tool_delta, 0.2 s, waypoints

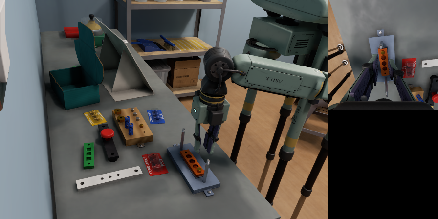R 145 485 626, 0 100 0, -96 0 -27, 22. Base. Camera 611, 4 51 86, 100 -7 0

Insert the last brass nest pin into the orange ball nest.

R479512484496503501500 B500500500
